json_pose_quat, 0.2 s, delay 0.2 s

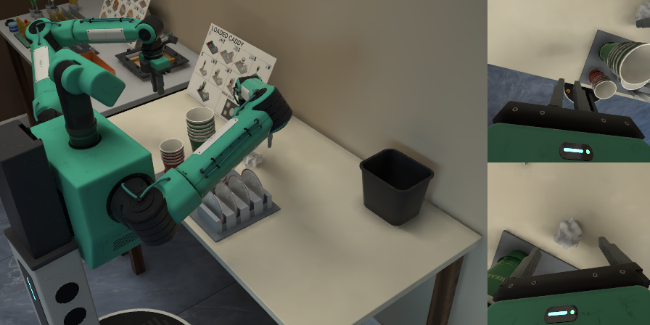R 639 68 81, 0 0 -100, 64 -77 0, 110. L 448 305 262, 0 0 -100, 1 -100 0, 18. Camera -394 -1207 1191, 50 64 -59, 77 -64 -5
{"right": {"position": [0.639, 0.068, 0.081], "rotation": [0.001, 0.941, 0.339, 0.000], "gripper": 0.110}, "left": {"position": [0.448, 0.305, 0.262], "rotation": [0.000, 1.000, 0.005, -0.002], "gripper": 0.018}}

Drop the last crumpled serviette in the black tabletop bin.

{"right": {"position": [0.643, 0.070, 0.034], "rotation": [0.001, 0.941, 0.340, -0.002]}, "left": {"position": [0.448, 0.304, 0.262]}}
